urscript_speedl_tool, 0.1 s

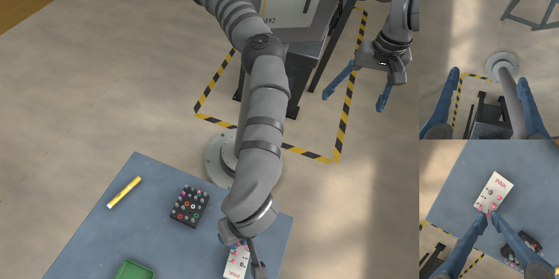R 70 675 149, 0 100 0, -92 0 -39, 9. L 384 504 471, 0 100 0, -95 0 31, 124. Camera 734, 0 83 56, 100 0 0

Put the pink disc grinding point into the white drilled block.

speedl(in_tool([0.000, 0.000, 0.000, 0.00, 0.00, 0.00]), a=5) # right
rq_move(238) # right
speedl(in_tool([0.000, 0.000, 0.000, 0.00, 0.00, 0.00]), a=5) # left
rq_move(0) # left
